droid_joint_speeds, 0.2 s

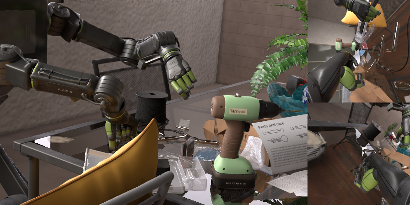R joints 74 5 -75 31 111 -82 -91, 555 -20 4, -1 5 -100, -34 94 5, 0, tips 18 36 106, 19 54 108, 7 45 63, -10 42 56, -22 42 51. L joints 55 47 -45 94 59 -56 -38, 610 250 118, 56 24 -80, -47 88 -6, 13, tips 17 -27 106, 17 -67 107, 7 -43 74, -10 -40 66, -21 -40 59. Torso joints 266. Camera 1435 -1062 481, -57 78 -24, 80 60 7

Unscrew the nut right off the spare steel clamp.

[-0.01, 0.03, 0.00, 0.06, -0.01, 0.01, 0.00, 1.00, 0.000, 0.000, 0.000, 0.000, 0.000, 0.000, 0.000, 0.000, 0.000, 0.000, 0.000, 0.000, 0.000, 0.000, 0.000, 0.00, 0.00, 0.00, 0.00, 0.00, 0.00, 0.00, 0.86, 0.000, 0.000, 0.000, 0.000, 0.000, 0.000, 0.000, 0.000, 0.000, 0.000, 0.000, 0.000, 0.000, 0.000, 0.000, 0.000]
